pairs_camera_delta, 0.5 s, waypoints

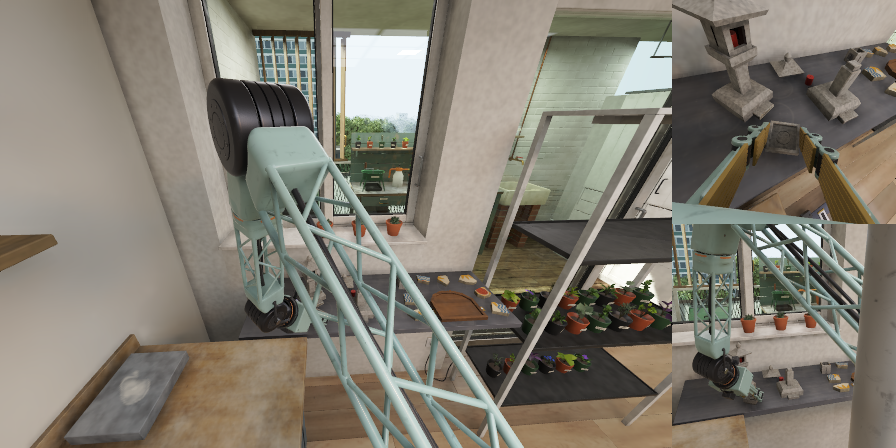R -73 365 897, 34 39 85, 87 21 -44, 57. Camera 751, 0 -90 -43

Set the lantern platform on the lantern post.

position x=+45 y=-85 z=-22 rotation rx=+0.0 ry=-10.9 rz=-5.2 grip=-12
